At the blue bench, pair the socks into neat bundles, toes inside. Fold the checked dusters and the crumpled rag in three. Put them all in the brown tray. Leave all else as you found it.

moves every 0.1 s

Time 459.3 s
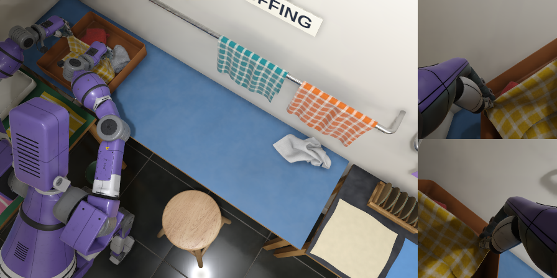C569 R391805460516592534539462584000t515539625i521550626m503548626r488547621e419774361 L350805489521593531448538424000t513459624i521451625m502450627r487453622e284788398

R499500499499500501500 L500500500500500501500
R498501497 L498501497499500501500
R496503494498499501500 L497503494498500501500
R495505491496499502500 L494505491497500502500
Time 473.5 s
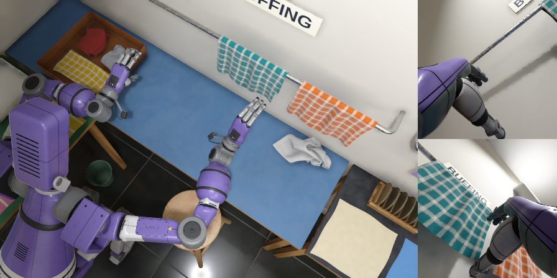C569 R543764380570491571493400494092t515494624i521600626m504600625r487601622e488786276 L434771426544544578478590462093t515507624i521400625m504400625r488399621e340787409

R512497512508500492500
R513497513508500493500
R514497514508500493500
R515497515507500493500
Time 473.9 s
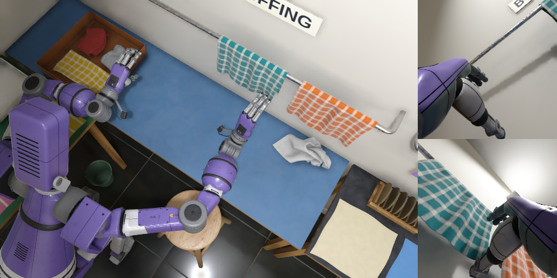C569 R549763385568476569483403483092t515494624i521600626m504600625r487601622e489788289 L434771426544544578478590462093t515507624i521400625m504400625r488399621e340787409

R515496516506501494500
R515495516505501495500
R512494513504500497500
R508492508503500498500
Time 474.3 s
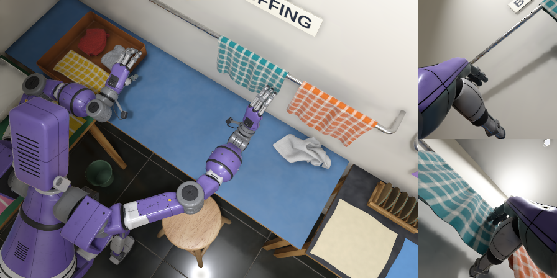C569 R554760391566467568477406477092t515494624i521600626m504600625r487601622e486790305 L434771426544544578478590462093t515507624i521400625m504400625r488399621e340787409

R504490503
R502490501
R501493500
hold
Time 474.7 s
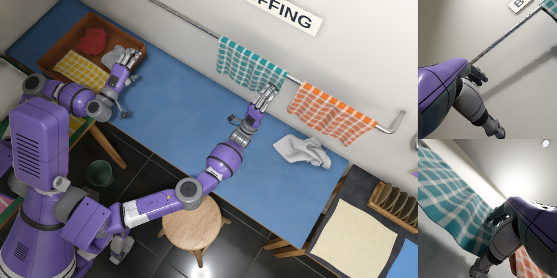C569 R555757392566466567476406475092t515494624i521600626m504600625r487601622e485789308 L434771426544544578478590462093t515507624i521400625m504400625r488399621e340787409

hold
hold
R500501500t500502500i500499500m500498500r500499500
Rt500505500i500496500m500495500r500496500
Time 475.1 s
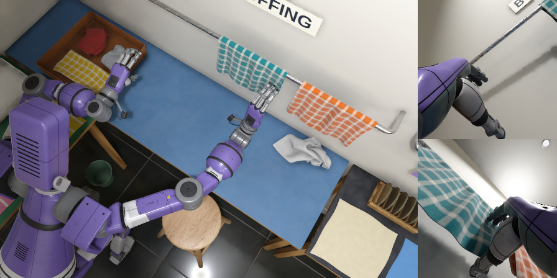C569 R555757392566466567476406476090t515495625i521599626m504599625r487600622e485789308 L434771426544544578478590462093t515507624i521400625m504400625r488399621e340787409

R500501500
R499501499t500504500m500495500r500496500
R499502499t500504500i500497500m500495500r500496500
Rt500504500m500495500r500496500
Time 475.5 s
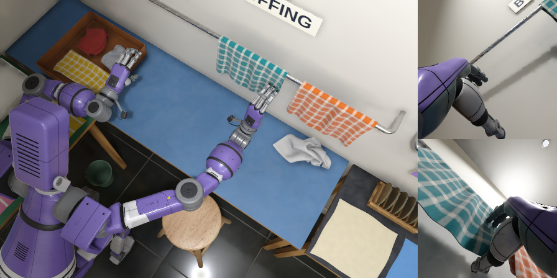C569 R555757391566466567476406476078t515500625i521595626m504593625r488595622e485789308 L434771426544544578478590462093t515507624i521400625m504400625r488399621e340787409

R500501500t500504500i500497500m500495500r500496500
R499501500t500504500i500498500m500495500r500496500
R499502500t500504500i500498500m500495500r500496500
Rt500504500i500498500m500495500r500496500
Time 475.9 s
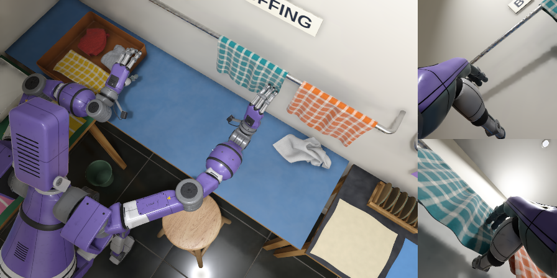C569 R554758391566466567476406476069t515505625i521592626m504586625r488590622e485790307 L434771426544544578478590462093t515507624i521400625m504400625r488399621e340787409

R500501500t500504500i500498500m500495500r500496500
R500501499t500504500i500498500m500495500r500495500
R500502499t500504500i500497500m500495500r500495500
Rt500504500m500495500r500495500
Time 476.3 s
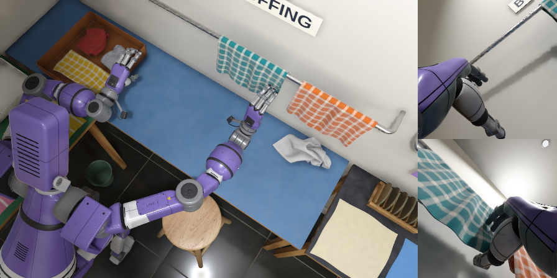C569 R554758391566466567476406476060t515510625i521589626m504580625r488584622e486790307 L434771426544544578478590462093t515507624i521400625m504400625r488399621e340787409

R499501500t500504500m500495500r500495500
R499501500t500504500i500497500m500495500r500495500
Rt500504500m500495500r500495500
R500501499t500504500m500495500r500495500
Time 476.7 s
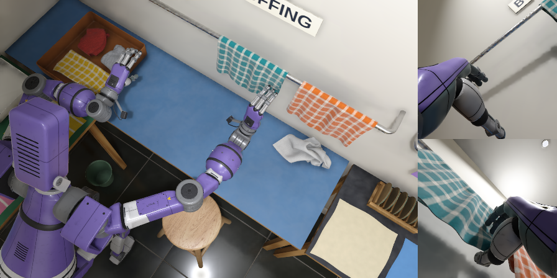C569 R554759391566466567476406476051t515514625i521586626m504574625r488578622e486790307 L434771426544544578478590462093t515507624i521400625m504400625r488399621e340787409

R499501499t500504500i500497500m500495500r500495500
R499502500t500504500m500495500r500495500
Rt500504500i500497500m500495500r500495500
R500501500t500504500i500497500m500495500r500494500
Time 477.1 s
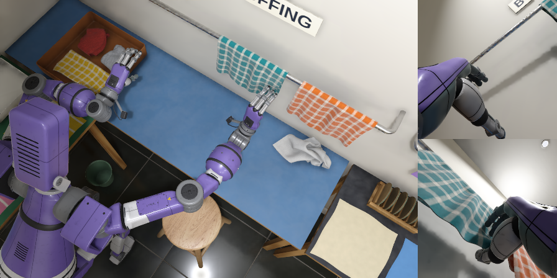C569 R554759391566466567476406476042t515519625i521583626m504568625r488572622e486790307 L434771426544544578478590462093t515507624i521400625m504400625r488399621e340787409

R500501499t500504500i500497500m500495500r500494500
Rt500504500i500496500m500495500r500494500
R500502500t500505500i500495500m500495500r500494500
R500503501t500505500i500495500m500495500r500494500
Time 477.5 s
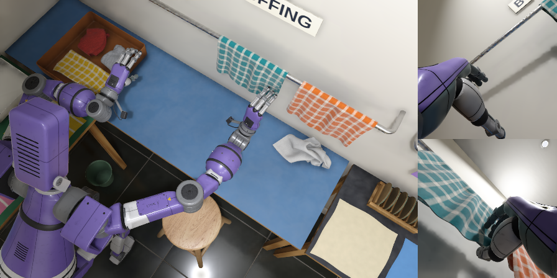C569 R554760391566466567476406476031t516524625i521578626m504562626r488564622e486791306 L434771426544544578478590462093t515507624i521400625m504400625r488399621e340787409

R501504501t499505500i500494500m500494500r500494500
R501503501t499505500i500493500m500494500r500494500
R501503501t500505500i500493500m500494500r500494500
R500503501t500505500i500493500m500494500r500494500
